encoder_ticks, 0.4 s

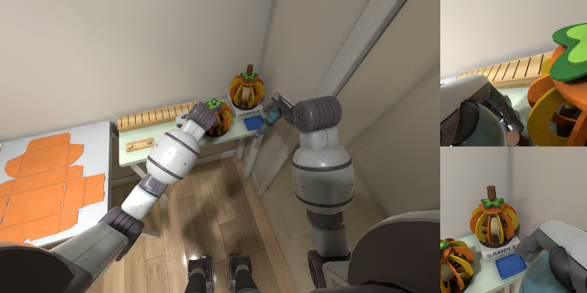R joints 10 13 1 133 15 -93 49, 537 -196 211, 12 46 -88, 88 -46 -12, 119, tips 21 -14 152, 30 130 154, 6 130 155. L joints 28 12 -36 99 -17 -102 78, 625 107 36, -1 0 -100, -65 -76 0, 18, tips 21 -37 153, 34 -75 155, 9 -76 154. Torso joints 554. Base. Camera 115 -4 758, 51 -3 -86, -6 -100 0
2164,2194,2054,3565,2223,992,2608,119,21,-14,152,30,130,154,6,130,155,2369,2188,1639,3180,1857,884,2938,18,21,-37,153,34,-75,155,9,-76,154,554,0,0,2048

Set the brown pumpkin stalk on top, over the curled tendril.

2163,2194,2054,3564,2222,993,2608,119,21,-14,152,30,130,154,6,130,155,2373,2189,1641,3191,1860,870,2932,3,22,-50,150,33,-67,153,9,-71,152,554,0,0,2048
